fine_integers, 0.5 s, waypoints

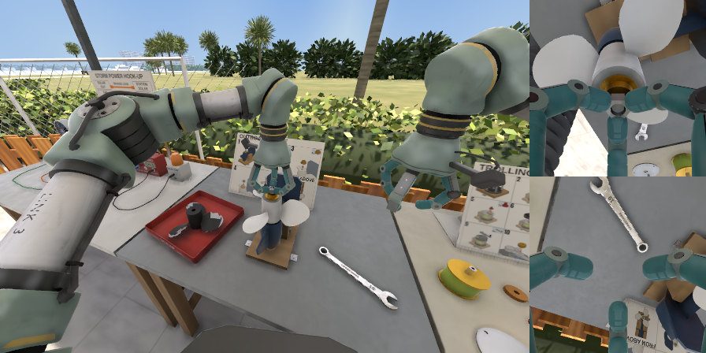R 427 -245 296, 0 0 -100, 29 96 0, 46, tips 0 -31 133, 27 16 133, -26 16 133. L 502 28 254, -1 0 -100, 100 -7 -1, 14, tips 0 15 131, 13 -7 132, -13 -8 132. Base. Camera 115 9 535, 85 9 -52, 10 -100 0
42707,-24489,29623,4606,31042,-9,4585,0,-3107,13293,2665,1581,13254,-2639,1572,13261,50226,2769,25362,-22987,-21376,102,1398,0,1538,13135,1285,-741,13192,-1262,-762,13162,0,0,0

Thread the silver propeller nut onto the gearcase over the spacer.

42738,-24508,29633,4584,31061,52,4628,0,-3121,13244,2620,1579,13293,-2674,1556,13193,50359,2702,25244,-31174,-3727,22,16,0,1041,12885,472,-162,12595,-521,-294,12686,31,12,4
